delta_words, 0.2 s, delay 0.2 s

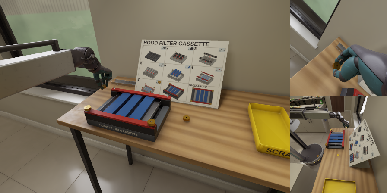R -250 368 778, 1 100 1, 29 -1 96, 20, tips 14 29 122, 24 65 123, 6 64 122, -8 29 64, -17 31 57. Base. Camera 425, -3 50 86, 100 6 0

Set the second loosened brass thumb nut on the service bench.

R down 21 close 15t500507498i500496499m500497499r500500499l501500501 B500500500
